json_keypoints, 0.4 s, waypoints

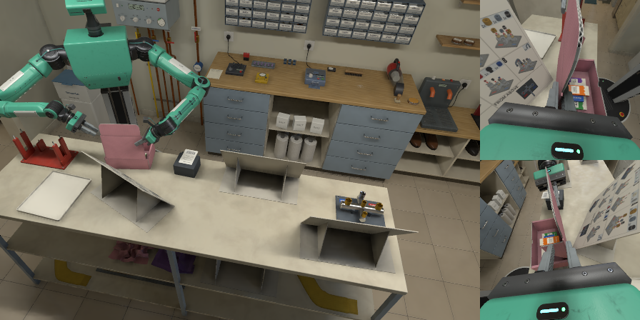R 520 -73 244, 29 76 -59, 95 -32 5, 24. L 589 130 186, -18 -81 -56, -94 30 -12, 7. Base. Camera 1946 269 1308, -68 22 -70, 27 96 4
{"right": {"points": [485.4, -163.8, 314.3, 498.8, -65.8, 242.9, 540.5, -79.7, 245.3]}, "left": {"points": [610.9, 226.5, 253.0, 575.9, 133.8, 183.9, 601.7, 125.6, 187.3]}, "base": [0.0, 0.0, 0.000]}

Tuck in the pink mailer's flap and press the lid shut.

{"right": {"points": [428.7, -80.9, 380.6, 446.6, -22.4, 275.0, 487.3, -37.4, 282.7]}, "left": {"points": [545.0, 247.2, 222.4, 541.0, 145.2, 158.4, 557.2, 140.0, 168.9]}, "base": [-0.1, 0.0, 0.000]}
